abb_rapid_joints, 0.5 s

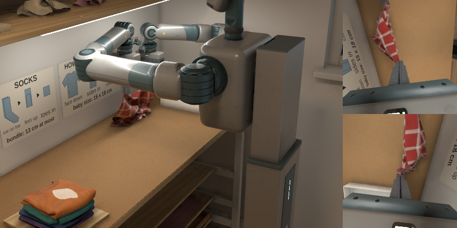R joints 82 53 -78 103 -94 97 -41, 602 -336 153, 1 0 -100, 100 -1 1, 3. L joints 89 1 -81 84 -93 99 -8, 584 -112 201, 0 0 -100, -100 0 0, 1. Torso joints 697. Base. Camera -571 1520 892, 46 -81 -37, -87 -49 -1
T_ROB_R: MoveAbsJ [81.7,53.1,-77.7,102.8,-94.3,96.5,-40.8], vmax, fine, tool0;
T_ROB_R: g_MoveTo 2.5;
T_ROB_L: MoveAbsJ [88.9,1.2,-80.5,83.6,-92.6,98.9,-8.2], vmax, fine, tool0;
T_ROB_L: g_MoveTo 1.2;
Set_torso [697.5];
Set_base [0.0,0.0,0.0];

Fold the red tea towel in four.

T_ROB_R: MoveAbsJ [85.2,52.4,-76.7,116.1,-88.9,99.9,-26.3], vmax, fine, tool0;
T_ROB_R: g_MoveTo 0.0;
T_ROB_L: MoveAbsJ [91.4,12.1,-81.4,103.1,-86.8,98.4,1.1], vmax, fine, tool0;
T_ROB_L: g_MoveTo 0.5;
Set_base [0.0,0.2,0.0];
